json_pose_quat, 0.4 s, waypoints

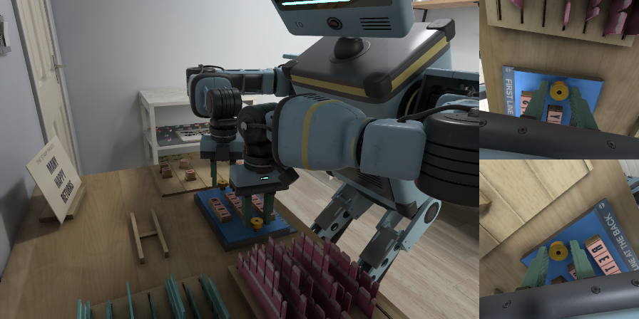R 451 -63 39, 0 0 -100, -89 45 0, 33. L 463 131 42, 1 1 -100, 99 -15 1, 33. Base. Camera 752 587 398, -44 -82 -38, -89 46 3
{"right": {"position": [0.451, -0.063, 0.039], "rotation": [0.001, 0.525, -0.851, 0.002], "gripper": 0.033}, "left": {"position": [0.463, 0.131, 0.042], "rotation": [0.000, -0.757, -0.654, -0.008], "gripper": 0.033}, "base": [0.000, 0.000, 0.000]}

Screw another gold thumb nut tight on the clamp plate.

{"right": {"position": [0.452, -0.063, 0.039], "rotation": [0.001, 0.569, -0.822, 0.002]}, "left": {"rotation": [0.002, -0.723, -0.691, -0.007]}}
